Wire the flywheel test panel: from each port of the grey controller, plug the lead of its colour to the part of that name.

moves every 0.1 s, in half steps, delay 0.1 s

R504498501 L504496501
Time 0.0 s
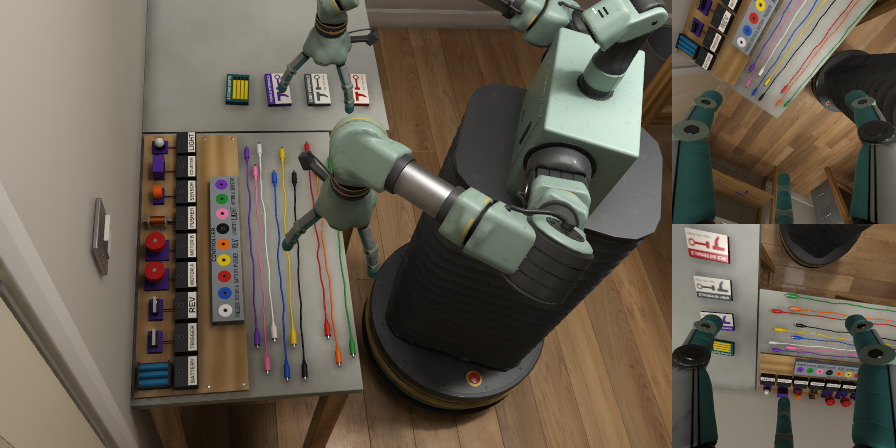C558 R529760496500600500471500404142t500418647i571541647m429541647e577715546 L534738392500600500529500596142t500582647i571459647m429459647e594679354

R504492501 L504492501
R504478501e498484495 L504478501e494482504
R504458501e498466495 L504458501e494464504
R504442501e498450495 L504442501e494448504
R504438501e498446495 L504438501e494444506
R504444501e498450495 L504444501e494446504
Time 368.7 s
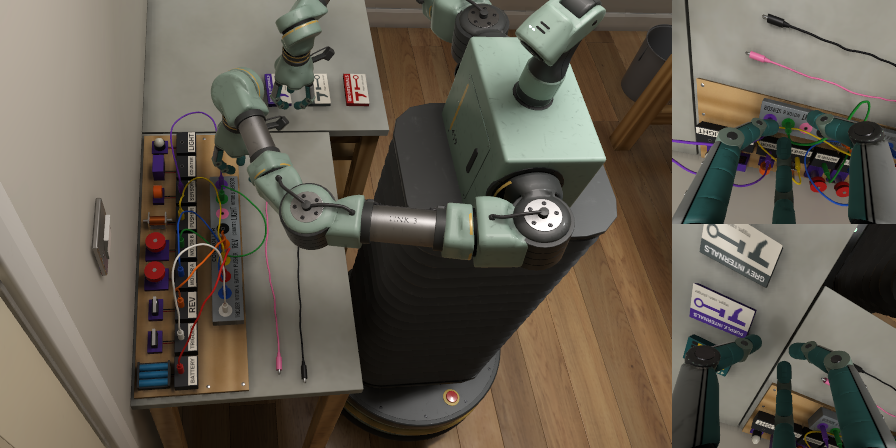C558 R516802519500600504506504400029t500463647i513507646m487508647e554729574 L493792464501600502577501436030t500538646i513492647m487492647e524740399

L610484493500504500500e512560479
R503498497 L596492467500510500500
R503498491 L578500440498516499500
R505502474 L553512408498522499500
R506504451 L539520386498528499500
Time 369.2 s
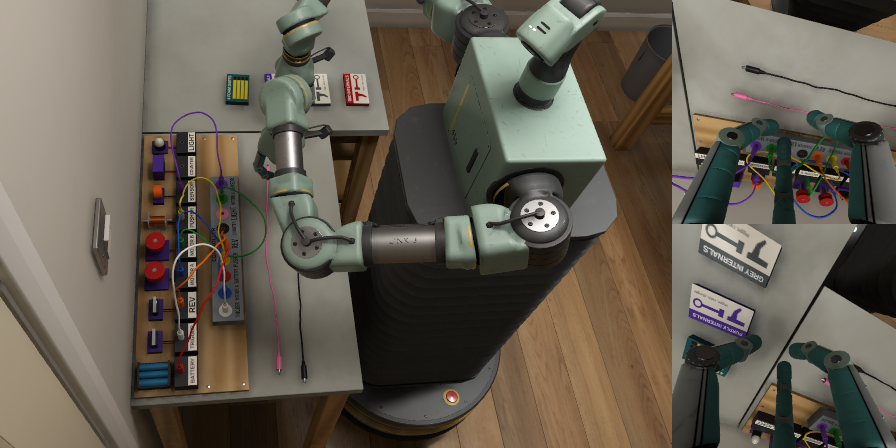C558 R516803518500600504506504400029t500463647i513507646m487508647e553730574 L513792456500600502572501430030t500538646i513492647m487492647e526749387

R509510423 L528524374498530499500
R512514398 L525524371496532499500
R515516382 L525524371496532499500
R517518377e413530407 L525524371496532499500
R517520377 L525524371498530499500
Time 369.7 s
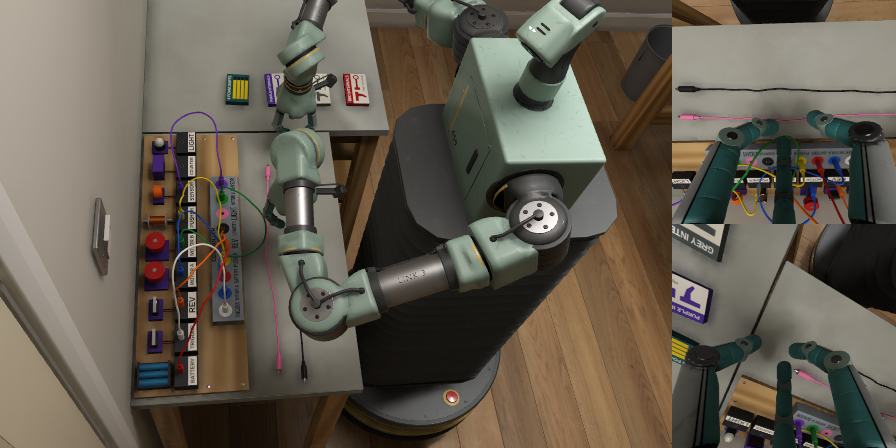C558 R518806497500600504506504400029t500463647i513507646m487508647e538736560 L518798427500600500553500415030t500538646i513492647m487492647e532751360

R515522382 L525524371498530499500
R513526401 L525524371498532499500
R511530424501500503500 L525524371496532501500
R510530453 L526524374496532501500
R506524477 L526524374496530499500
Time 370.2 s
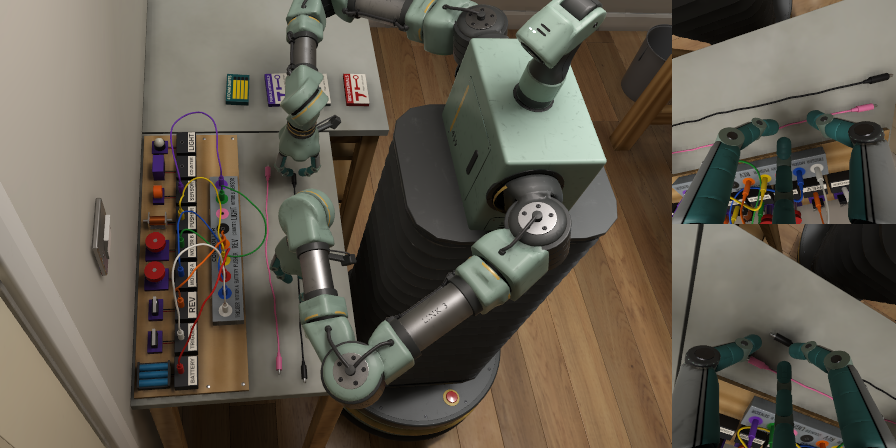C558 R521813476500600505506505400029t500463647i513507646m487508647e526743542 L523804399500600498531498405030t500538646i513492647m487492647e546750334

R503514492 L524524375496530499500
L522524379496530499500
L522530393498526499500
L519534414498522499500
L513534443498514499500
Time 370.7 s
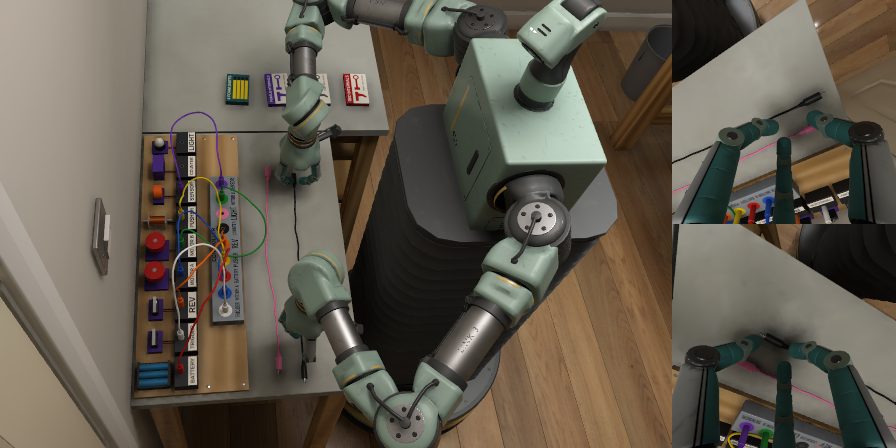C558 R521815475499600505506505400029t500463647i513507646m487508647e526745541 L527810373500600496510496401030t500538646i513492647m487492647e565746316

L507528468
L502518488
hold
hold
R502498501
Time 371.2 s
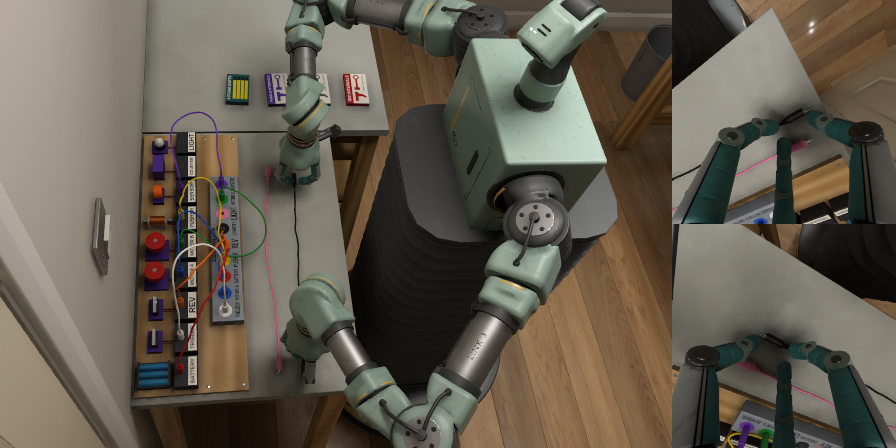C558 R521815475499600505506505400029t500463647i513507646m487508647e526745541 L528815369500600496507496400030t500538646i513492647m487492647e568747314

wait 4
L501498503
R503498503 L501498504
R502500505 L501498504500502500500
hold
hold
R502498501
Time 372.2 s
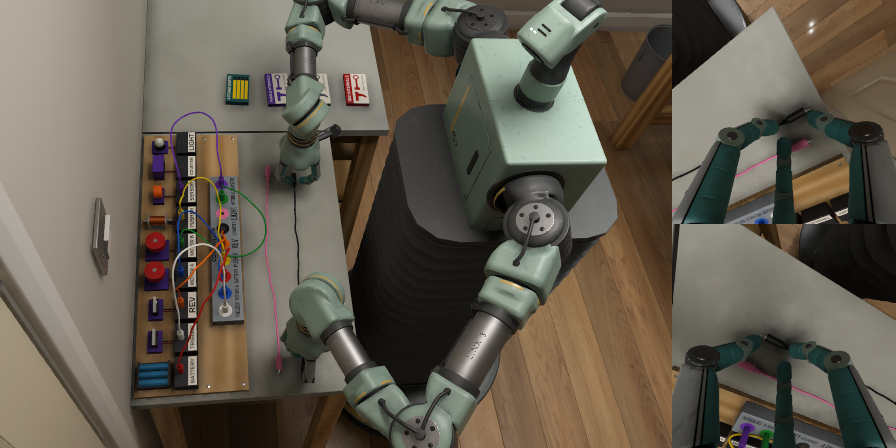C558 R521815475499600505506505400029t500463647i513507646m487508647e526745542 L528815369500600496506496400030t500538646i513492647m487492647e568748314

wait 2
R501502498
R501508498498500499500
R501516498
R501520498
R503520499
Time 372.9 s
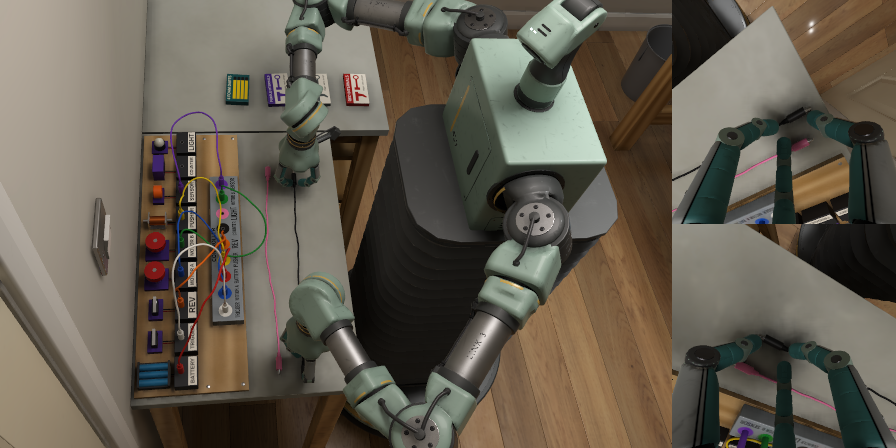C558 R520818475500600504506504400029t500463647i513507646m487508647e526747541 L528815369500600496506496400030t500538646i513492647m487492647e568748314

R503516499500498500500
R502510501
R501508503
hold
hold
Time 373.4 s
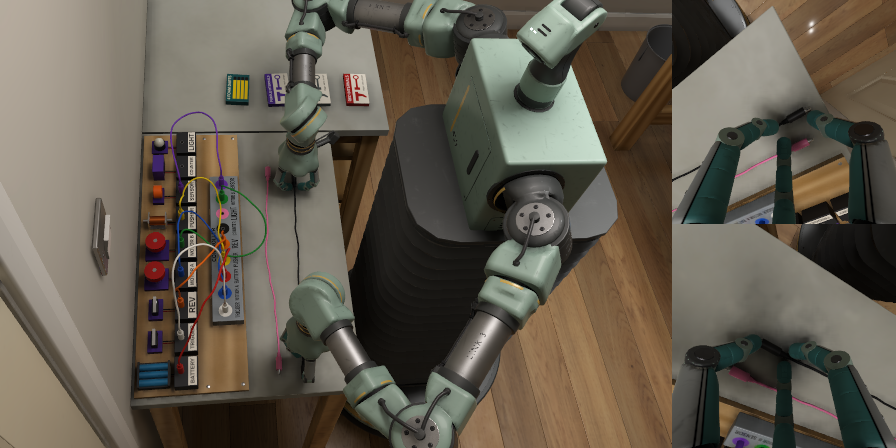C558 R520820475500600505507505400030t500463646i513507646m487508647e527748541 L528815369500600496506496400030t500538646i513492647m487492647e568748314

hold
hold
R503500503
R502500505
hold
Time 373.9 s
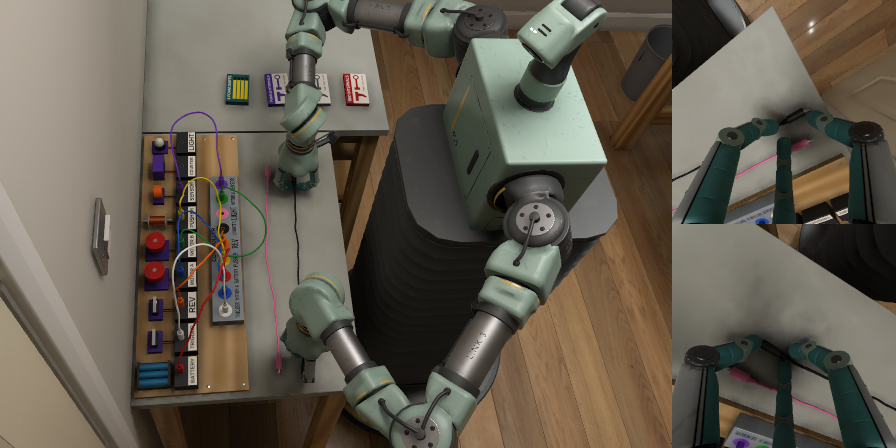C558 R520821475500600505507505400029t500463646i513507646m487508647e527748541 L528815369500600496506496400030t500538646i513492647m487492647e568748314

hold
hold
hold
hold
hold
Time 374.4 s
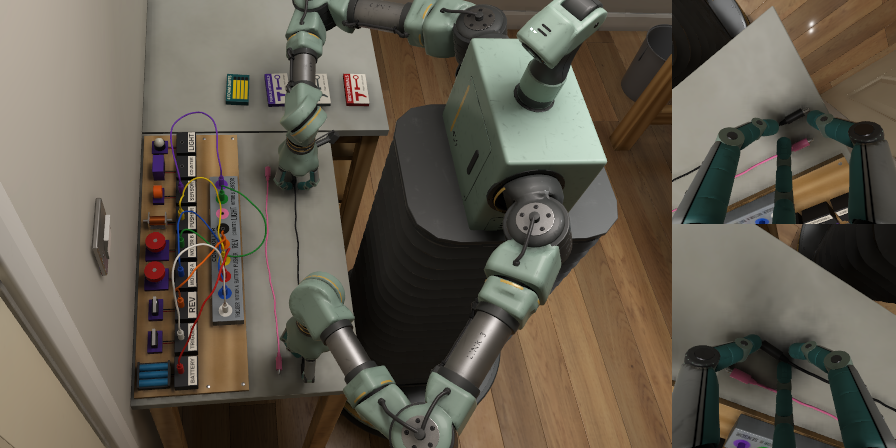C558 R521821475500600505507505400029t500463646i513507646m487508647e527748541 L528815369500600496506496400030t500538646i513492647m487492647e568748314

hold
Ri496498500m503498500
hold
Rm504498500
Ri497499500m503498500
hold
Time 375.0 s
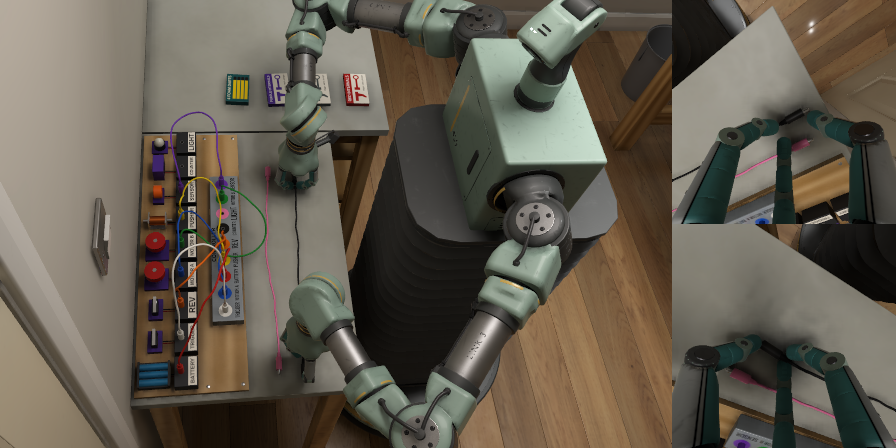C558 R521821475500600505507505400024t500463647i509506647m490506647e527748541 L528815369500600496506496400030t500538646i513492647m487492647e568748314

Rm502498499
Ri498499500m503498499
Rm504497498
Ri497498499m505497498
Ri496498498m505497497
Ri496498497
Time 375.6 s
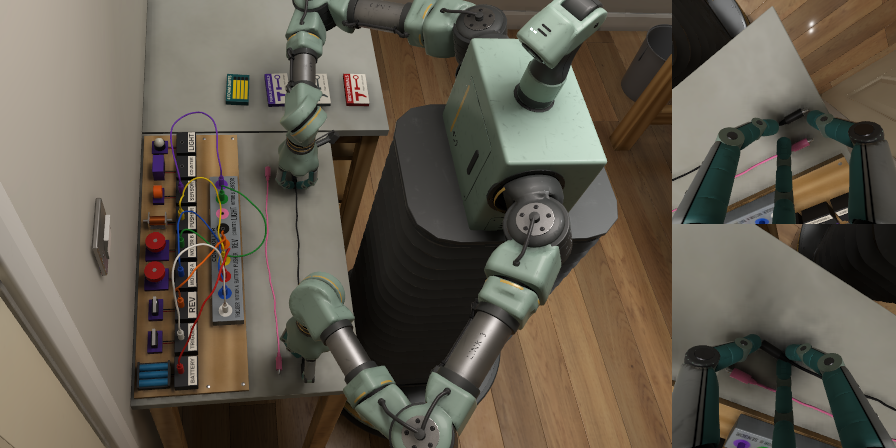C558 R521821475500600505507505400023t500462647i509505647m492505647e527748541 L528815369500600496506496400030t500538646i513492647m487492647e568748314

hold
hold
R502496501506500500500
R503494499516500501500
R501490496528500503500
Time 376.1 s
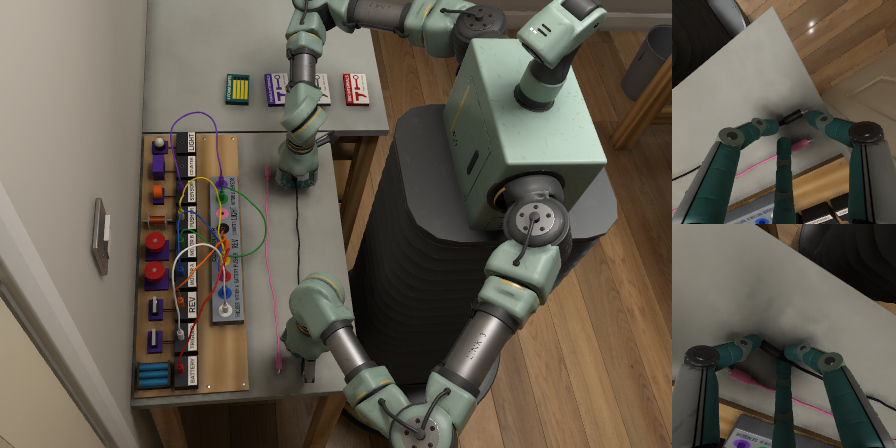C558 R521821476500600508507508401022t500462647i509504646m492504646e526748539 L528815369500600496506496400030t500538646i513492647m487492647e568748314

R502488494539500505500i499502501m499502501
R503488492545500505500i499503501m498503502
R503490492547500504500i498504501m498504502
R503492492546500503500i497502500m499502501
R502494494546500503500i497500499m501500499
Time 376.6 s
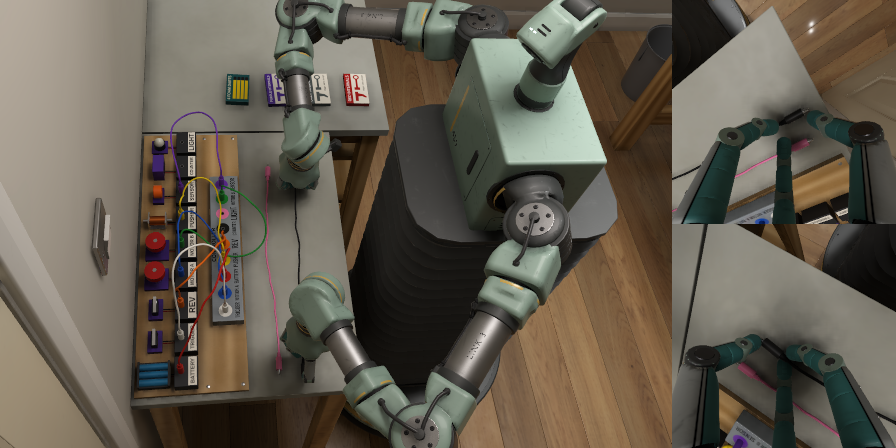C558 R521819475497593537506537407025t500463647i509507648m490507648e516742518 L528815369500600496506496400030t500538646i513492647m487492647e568748314

R501496496546500503500i497497498m503497498
R501496496547500505500i499495498m504495497
R502496494547500505500i501494498m505494496
R502496494545500505500i501495498m506495496
R501498496537500502500i501498499m505498498
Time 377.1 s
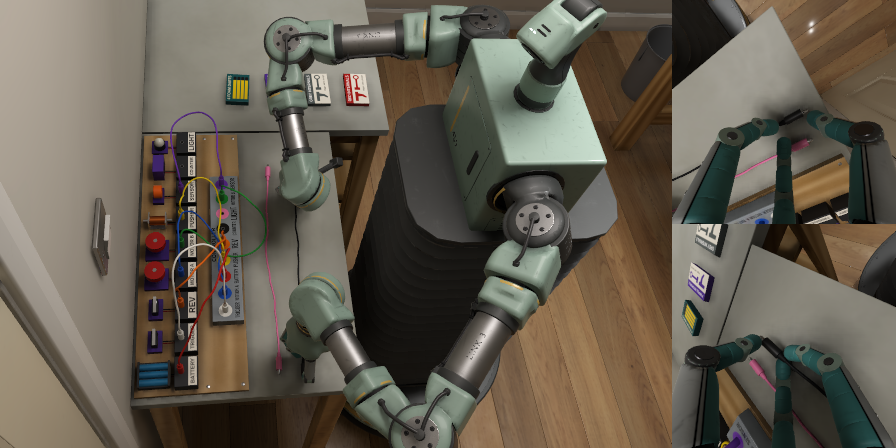C558 R520818474495574567505567426020t500463647i509502646m492502645e513740493 L528815369500600496506496400030t500538646i513492647m487492647e568748314

R503498499529500502500i500502500m501502501
R502498501516500501500i499505501m497504502
Ri499504501m497503502
hold
hold
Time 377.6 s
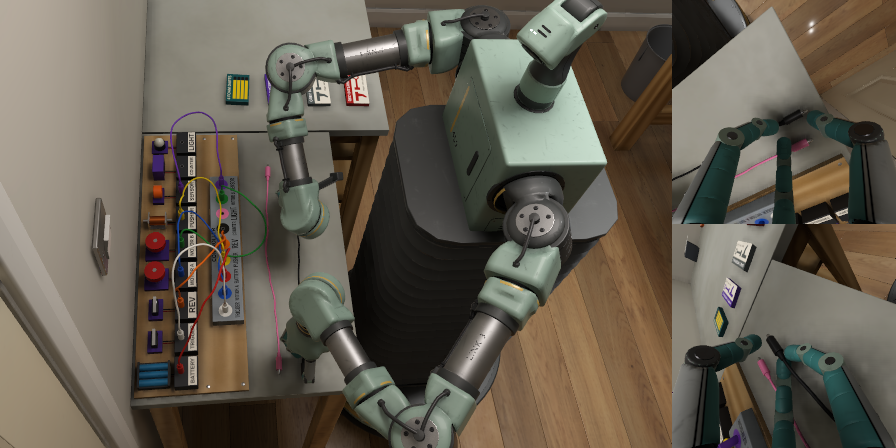C558 R520817474494562578504579438021t500463647i509505646m492504646e514740484 L528815369500600496506496400030t500538646i513492647m487492647e568748314

hold
Ri500499500
R502498501500500500500
hold
R503498503
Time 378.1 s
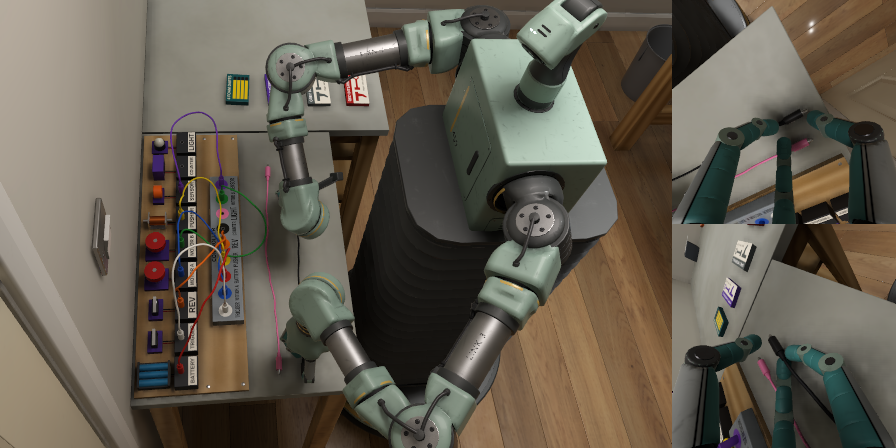C558 R520817474494562578504579438022t500463647i509505647m492505646e514740484 L528815369500600496506496400030t500538646i513492647m487492647e568748314

hold
hold
hold
Rt500503500i496498499m503498499
Rt500504502
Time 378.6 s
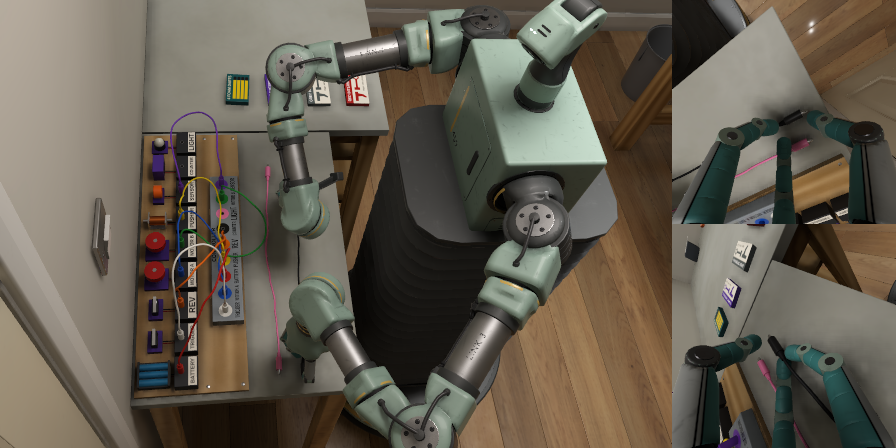C558 R521817474494562578504579438022t500463647i509505647m492505646e514740484 L528815369500600496506496400030t500538646i513492647m487492647e568748314

hold
Rt500504502
Rt500504501
Rt500504502
Rt500505501
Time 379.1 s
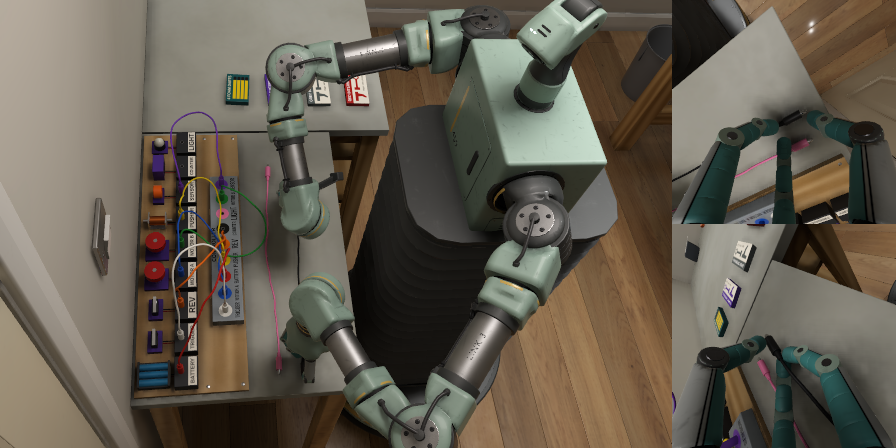C558 R521817474494562578504579438013t500469649i505503646m494503646e514740484 L528815369500600496506496400030t500538646i513492647m487492647e568748314

Rt500507500
Rt500509499
Rt500509499
Rt500509499
Rt500510498
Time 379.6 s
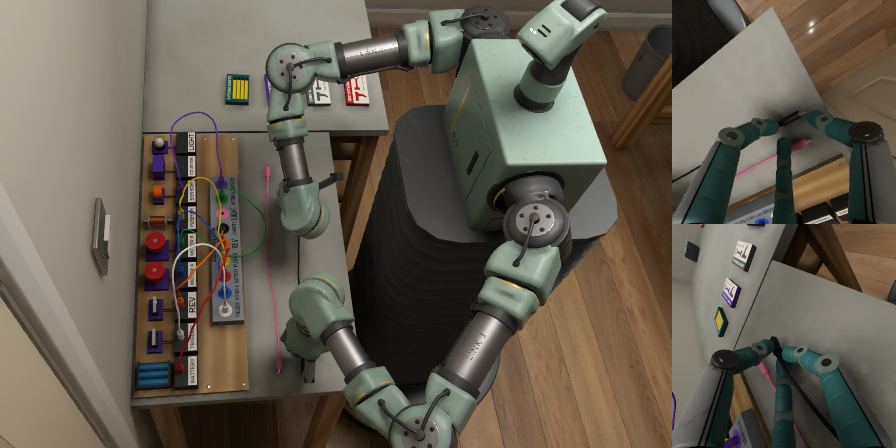C558 R521817474494562578504579438006t500480650i505503646m495503646e514740484 L528815369500600496506496400030t500538646i513492647m487492647e568748314

Rt500512496i500499499m500500499
R502496501t500509496i499498499m501498499
R503492499496500499500t500512494i492493495m508494495
R502484494490500499500t500516492i486490491m513490491
R503474491479500499500t500517491i485489489m515489489
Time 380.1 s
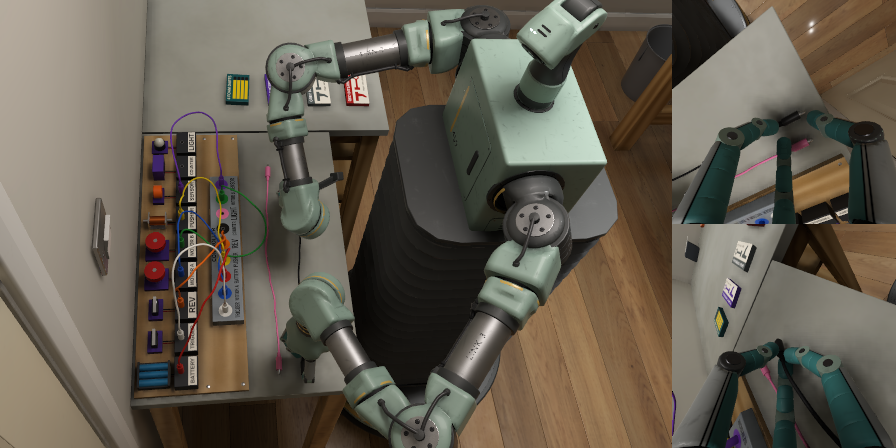C558 R521817474495563578504578437003t500485649i505505646m495505645e514739485 L528815369500600496506496400030t500538646i513492647m487492647e568748314

R503468486469500498500t500515492i487490491m512490491
R503466486461500497500t500513494i490492494m510492494
R503468486457500496500t500514493i491493494m509493494 L502496505
R503474486454500497500 L502496507
R502478488453500496500 L501498509
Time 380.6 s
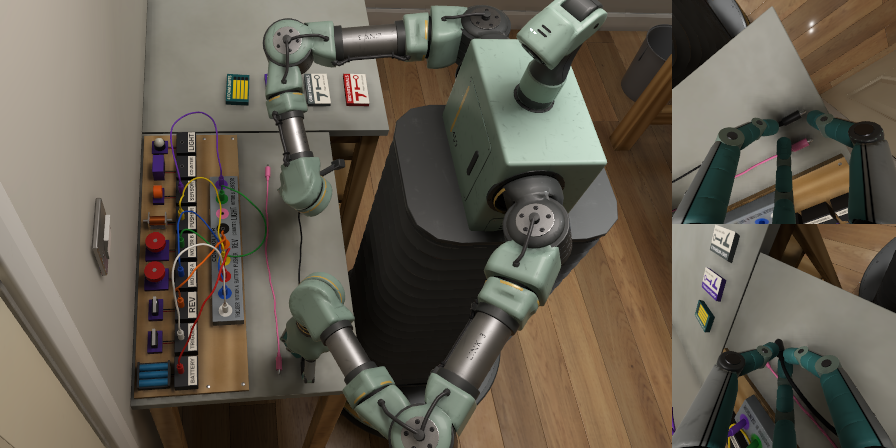C558 R521811470496581559506559419003t500485648i504505646m495505646e512736501 L528815369500600496506496400030t500538646i513492647m487492647e567748315

R502482488453500496500 L501498511
R501484490453500496500 L502498513
R503484491453500496500 L502496513
R503486491454500497500 L502496511
R503486491457500496500 L501498509
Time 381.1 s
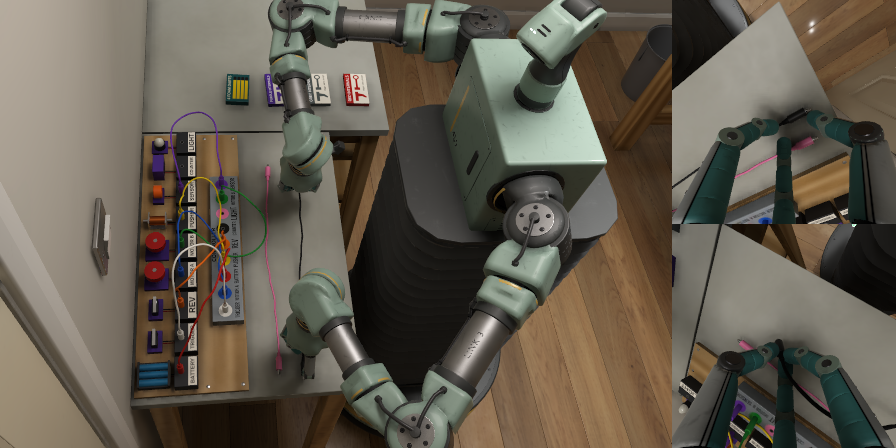C558 R521808466498597526507526404003t500485648i504505646m495505646e516740521 L528815372500600496506496400030t500538646i513492647m487492647e566748316

R503488491461500497500
R502490494469500498500
R501492496479500499500
R503494499487500500500
hold
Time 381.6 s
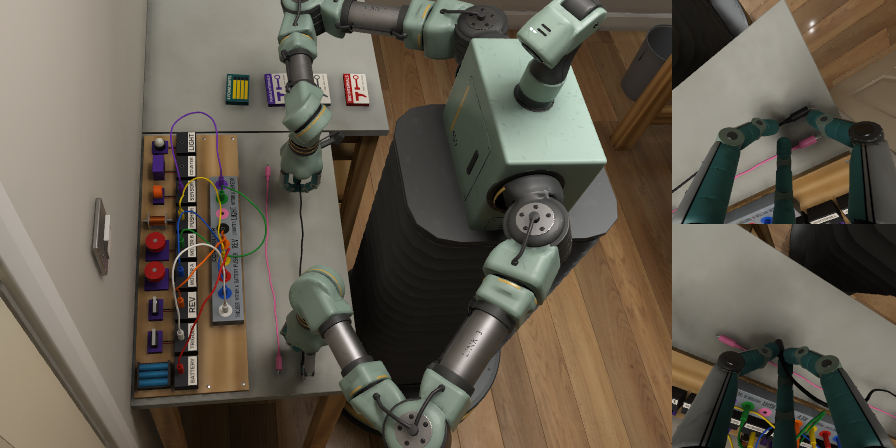C558 R521806463500600501507501400003t500485648i504505646m495505646e521744533 L528815372500600496506496400030t500538646i513492647m487492647e566748316

hold
hold
L501502498
L502508494498498499500
L501516490
L501520490
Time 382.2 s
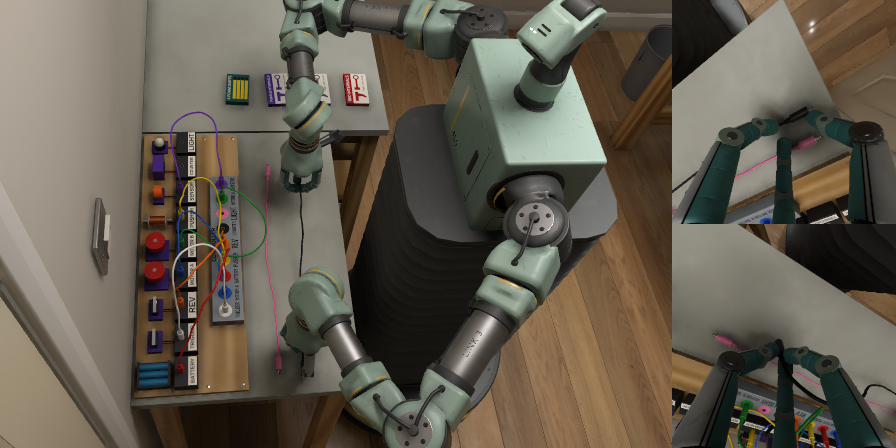C558 R521806463500600500507500400003t500485648i504505646m495505646e522745533 L528816372501600495506495400030t500538646i513492647m487492647e566749316

L500520494
L501516498
L502512501
L502506501
L502502501t500499500
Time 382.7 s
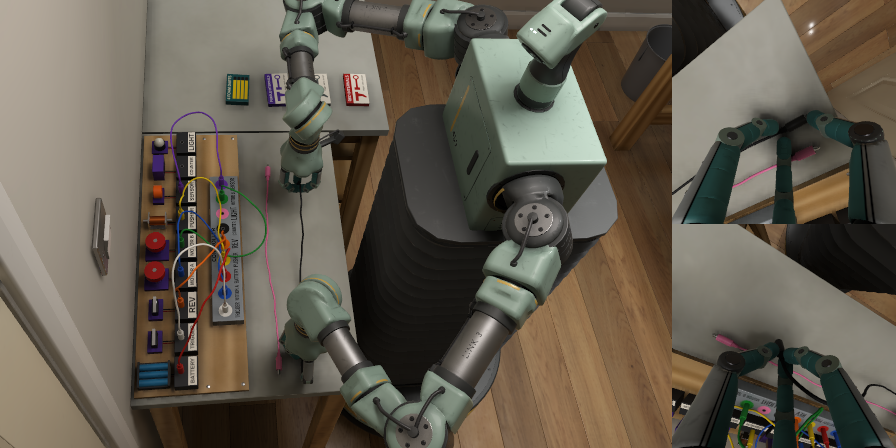C558 R521806463500600500507500400003t500485648i504505646m495505646e522745533 L528820370501600495507495400030t500538646i513492647m487492647e567751316

Lt500499500
hold
hold
L502498501
L501498498
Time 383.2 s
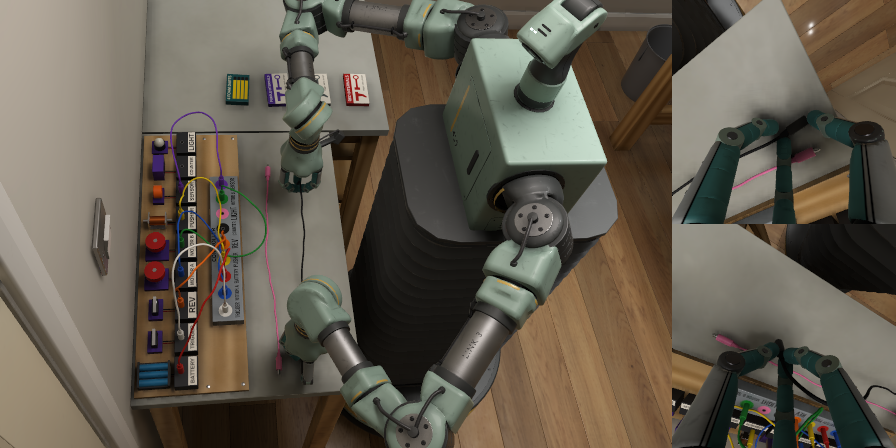C558 R521806463500600500507500400003t500485648i504505646m495505646e522745533 L528821370501600495507495400030t500538646i513492647m487492647e567751316

hold
hold
hold
hold
hold
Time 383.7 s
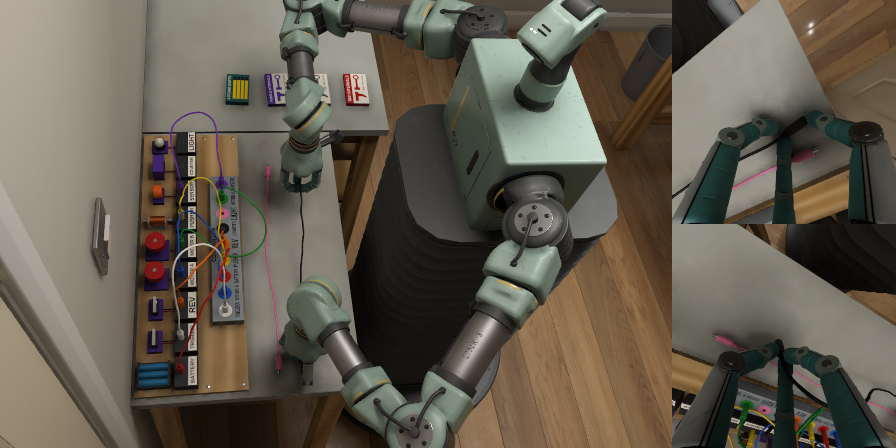C558 R521806463500600500507500400003t500485648i504505646m495505646e522745533 L527821370501600495507495400029t500538646i513492647m487492647e567751316

hold
Li497503500m504502500
hold
Li496503500m504502500
hold
hold
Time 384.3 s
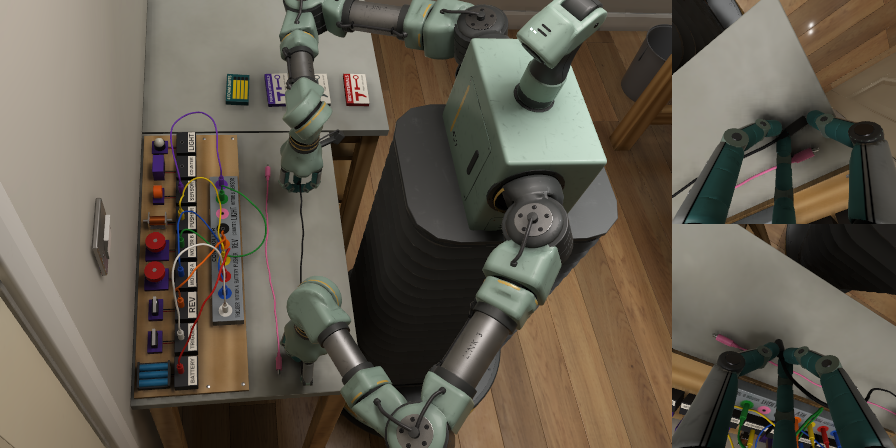C558 R521806463500600500507500400003t500485648i504505646m495505646e522745533 L527821370501600495507495400023t500538646i509495647m490494647e567751316

Lm501501500
hold
Li499500499
Lm502501499
Li498500498
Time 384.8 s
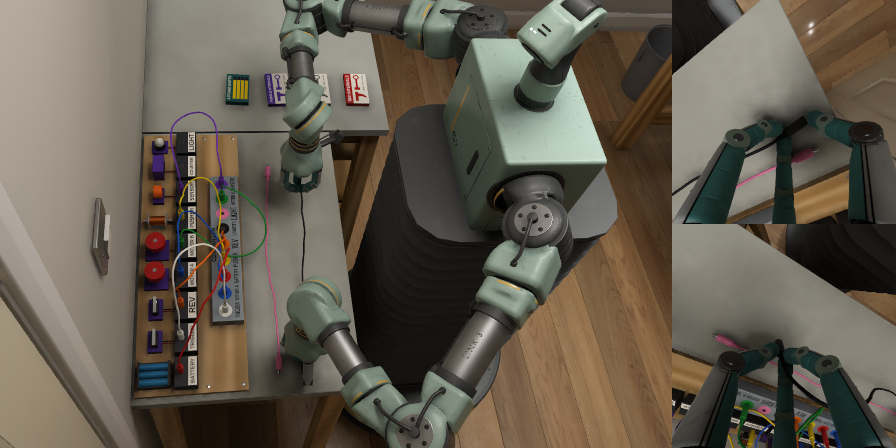C558 R521806463500600500507500400003t500485648i504505646m495505646e522745533 L527821370501600495507495400023t500538646i509495647m491495647e567751316

Lm503501498
Li498500499
L504498501i499500500m503501498
Li498501501m502501499
R502498505 Li498502500m500501500
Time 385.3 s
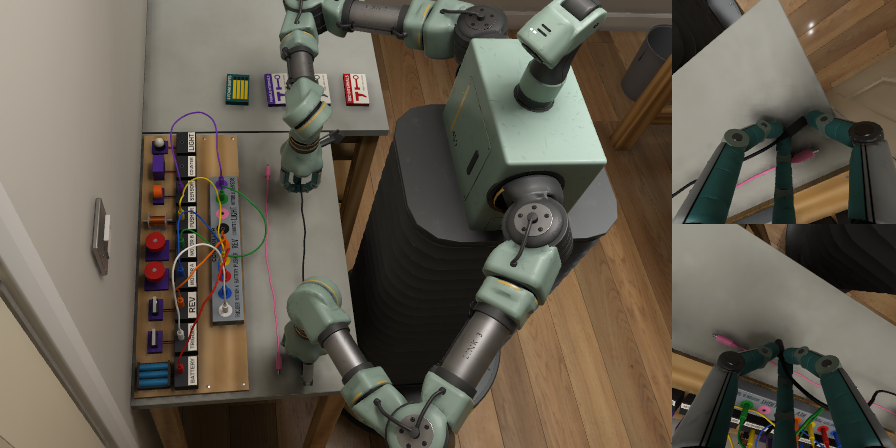C558 R521806463500600500507500400003t500485648i505505646m495505646e522745533 L528821370501600495507495400021t500538646i508495646m493496645e567751316

R502498513 Li498502500m499500501
R502498520 Li500501500m498499502
R500498523 L501496503497500501500i501500500m499499501
R500498519 L501494503489500501500i502499500
L501492504479500499500
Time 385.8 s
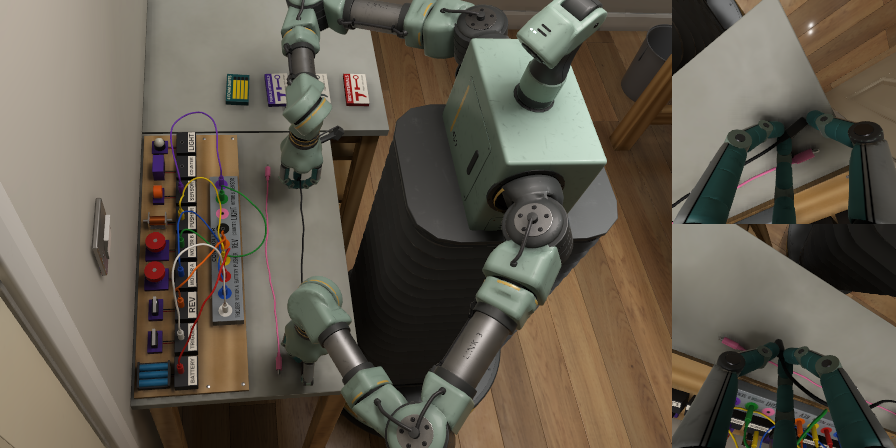C558 R521806467500600500507500400003t500485648i504505646m495505646e523744537 L528820370500600491507491401022t500537646i508496647m491495647e567751316

L500492506477500499500i501499500
hold
hold
hold
hold
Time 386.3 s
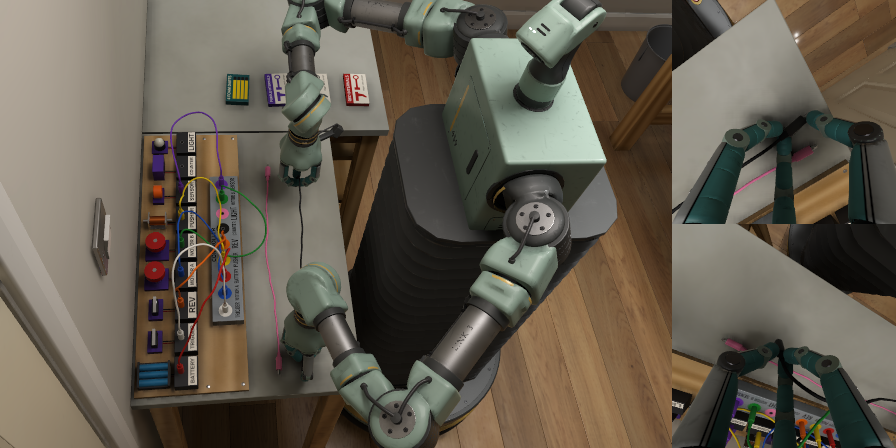C558 R521806467500600500507500400003t500485648i504505646m495505646e523744537 L527820370501599483507483402022t500537646i509495647m491495647e561750320

L503494503485500499500e468486521
R502496501 L502490505471500498500e437470542
L499488508459500497500e413460561
L499490508457500496500e411462573
L500494506454500497500e413462582
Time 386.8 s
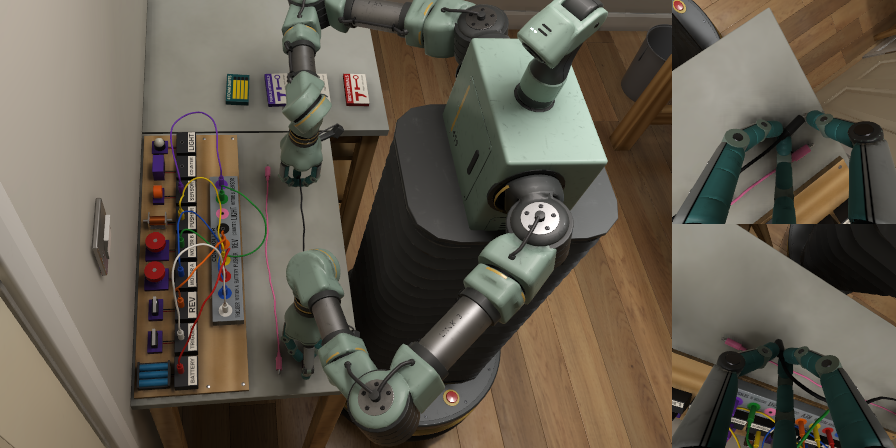C558 R521806467500600500507500400003t500485648i505505646m495505646e523744537 L527819370503592460506460408022t500537646i509495647m491495647e549744328

L502494507456500498500e418466590
L502496505456500498500e422466598
L502496505457500496500
L502496505456500498500e438480608
L500496506456500498500e446484608
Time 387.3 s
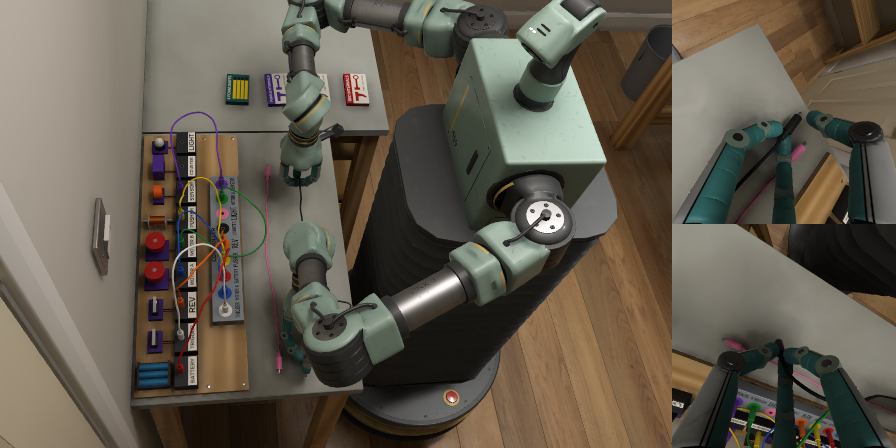C558 R521806467500600500507500400003t500485648i504505646m495505646e523744537 L528818371504576435505434425022t500537646i509495647m491495647e533738349

L500496506465500498500
L501496504473500497500
L504498501485500499500
L504498499
hold
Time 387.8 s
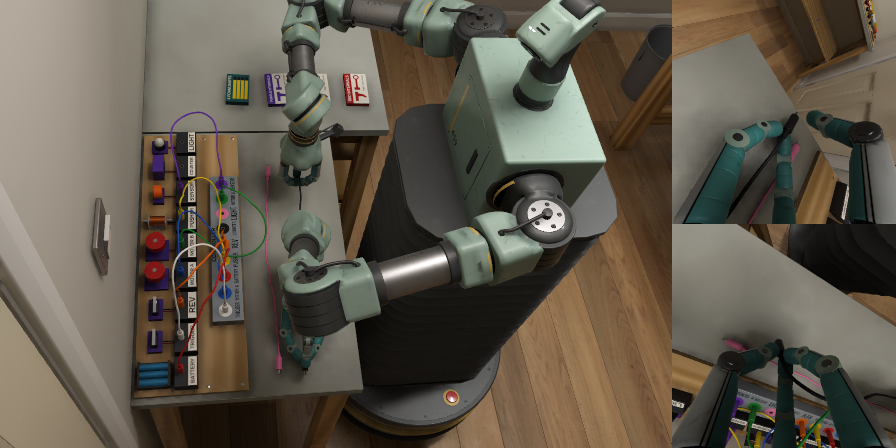C558 R521806467500600500507500400003t500485648i505505646m495505646e523744537 L527817371505562421504421439022t500537646i509495647m491495647e527737363

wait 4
L503498499
hold
hold
Lt500496502i496502498m503502498
L503498499
Lt500496502i497502499
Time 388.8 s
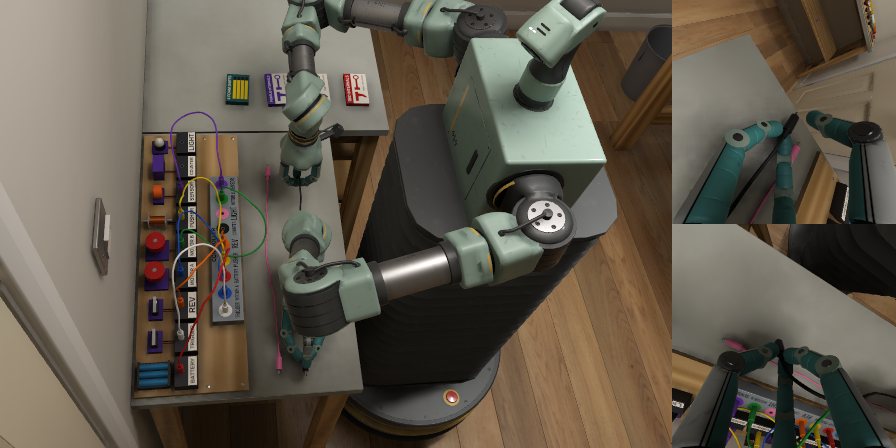C558 R521806467500600500507500400003t500485648i505505646m495505646e523744537 L528817371505562422504421438019t500535648i508496646m492496646e527737363

Lt500496502
Lt500496502
Lt500494501
Lt500492500
Lt500491499
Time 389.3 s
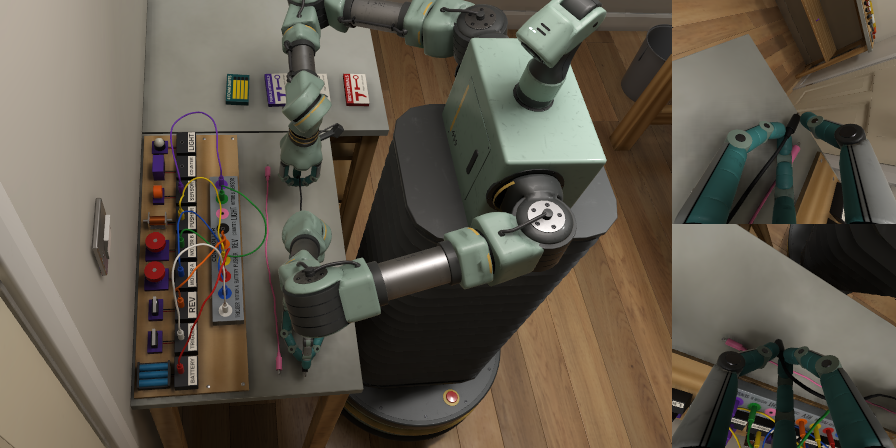C558 R521806467500600500507500400003t500485648i505505646m495505646e523744537 L528817371505562422504421438012t500528650i506497646m493497646e527737363

Lt500491499
Lt500490498
Lt500490497m502500500
Lt500488496m503502500
Lt500487495i498502499m504504499
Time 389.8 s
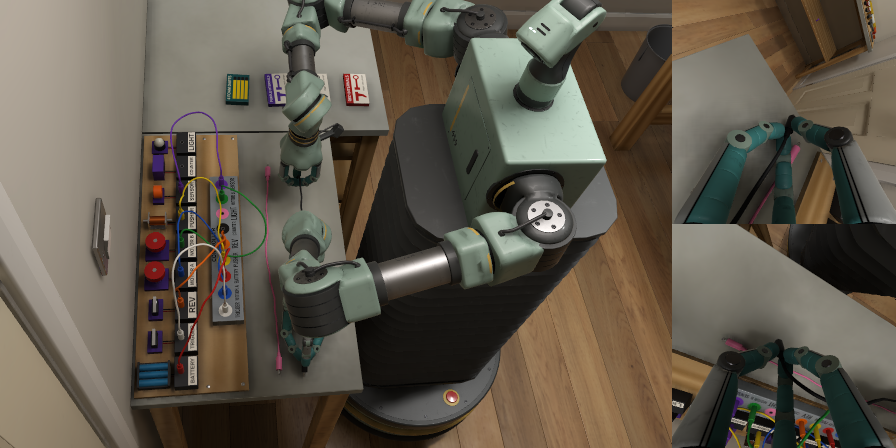C558 R521806467500600500507500400003t500485648i505505646m495505646e523744537 L528817371505562422504421438005t500516649i506496646m493495646e527737363

Lt500495498i501501500m500502500
R503498497 L502494501503500499500t500495497i494504496m506505495
R504498493 L501488504508500501500t500491496i489507493m512509492
R505498485 L499478508518500502500t500487493i485508490m515510489
R504498476 L499468515529498502500
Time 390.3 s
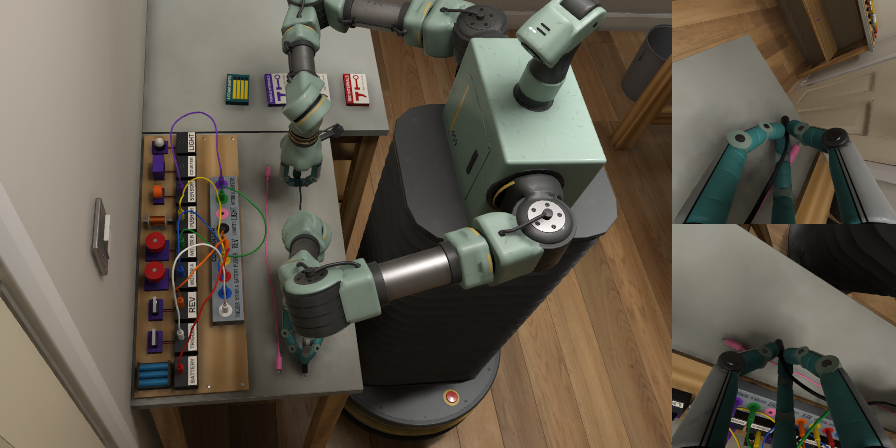C558 R521806466500600500507500400003t500485648i505505646m495505646e523744536 L527816372505565424504424435001t500512647i505496645m495495646e528735360

R503498472 L499464516537498502500t500486493i488508492m513510491
R504496470 L499466516542500502500
R505496474 L501472515546500503500
R503496480 L501478515546500503500
R502498488 L502482513547500505500
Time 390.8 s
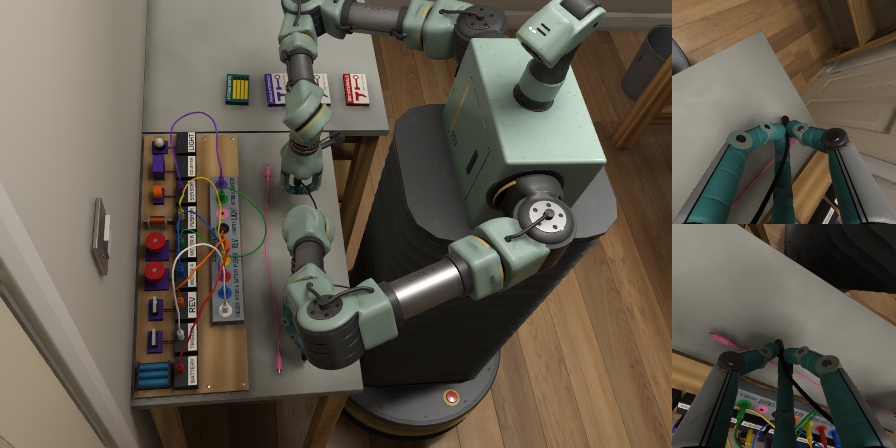C558 R522806460500600500507500400003t500485648i505505646m495505646e521745530 L527810376504586449506449414001t500512647i505496645m495495646e535731343

L502484513547500505500
L500484513547500504500
L500484513546500503500
L501486511544500502500
L502486511541500503500
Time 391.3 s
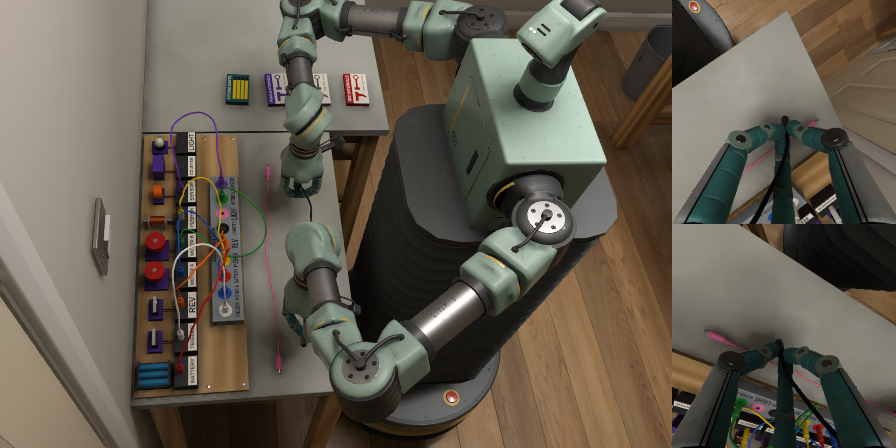C558 R522806460500600500507500400003t500485648i505505646m495505646e520745529 L527808380502598479506479403001t500512647i505496645m495495646e549735326

L501488509535500503500
L502490507525500502500
L501494504515500501500
hold
hold
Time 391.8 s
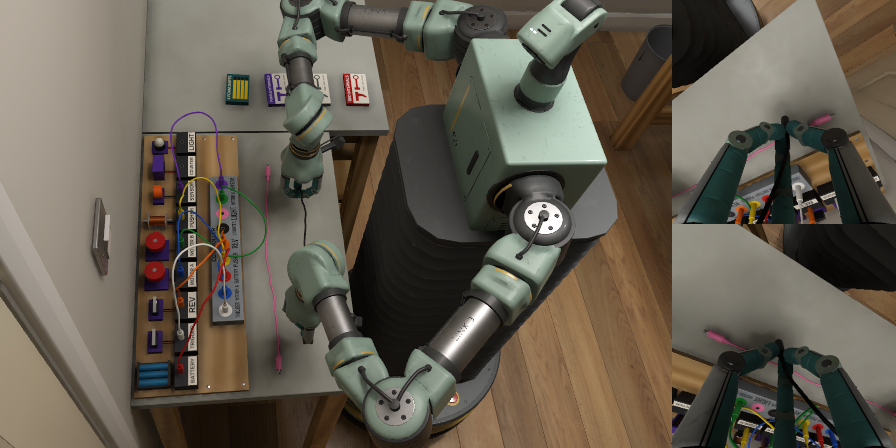C558 R522806459500600500507500400003t500485648i505505646m495505646e520745530 L526806382500600500506500400001t500512647i505496645m495495646e557737319

hold
hold
R497486503500498500500 L501488511499496502500e489492507
R490472505500496500500 L496478524499492502500e478488516
R473446510498494499500 L490460547497484501500
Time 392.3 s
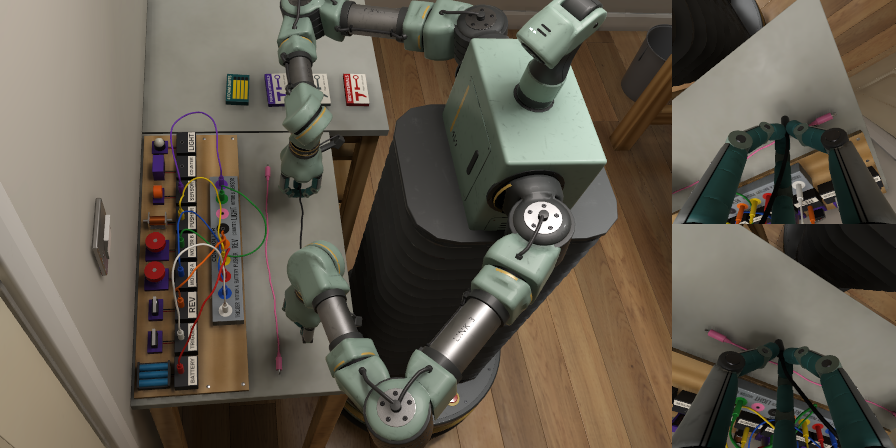C558 R521804460500600500508500400003t500485648i505505646m495505646e520744530 L526805383500600500509500400001t500512647i505496645m495495646e555736320

R461424514496490499500 L484446566498476499500
R450402517495488496500 L478430583497470501500
R443390519495486496500 L475422593497466501500
R440384520495484496500 L475416599497464501500
R440382520496484499500 L475416599497464501500
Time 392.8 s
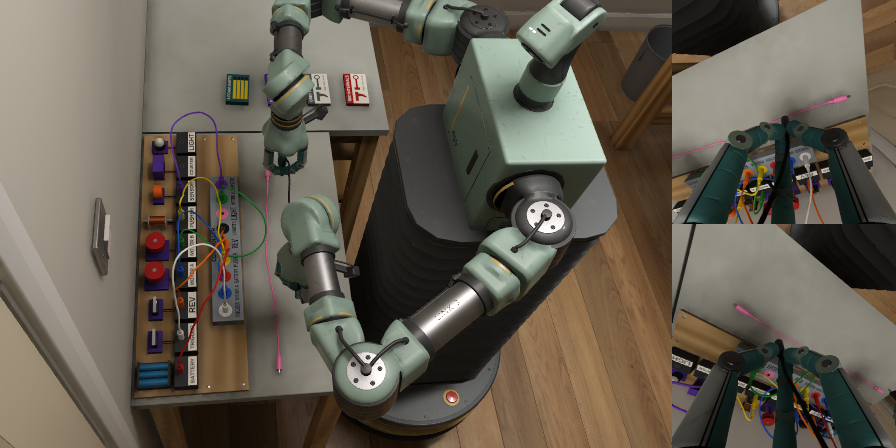C558 R509784463502600497517497402003t500485648i505505646m495505646e519729534 L521791401500600498531498405001t500512647i505496645m495495646e541731334

R440384520497484497500 L475414599499464504500
R439384517494484498500 L475418599499464504500
R432394519494482498500 L475434599499468504500
R423410522494480500500 L475458597499472502500
R408436528493478502500 L476496595499480502500
